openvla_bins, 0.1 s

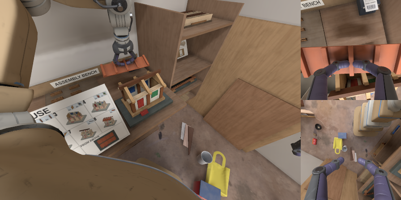R 384 133 233, 0 64 76, -90 -33 27, 34, tips 0 -25 146, 0 25 147. L -137 -194 553, -13 40 91, 90 -33 27, 6, tips 0 12 130, 0 -10 131. Base. Head 25 50. Camera 551, 0 -64 -77

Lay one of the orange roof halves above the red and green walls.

128 128 128 128 128 128 69 128 128 128 128 128 128 132 128 126 130 127 128 0 128 128 128 128 128 128 128 128 128 128 128
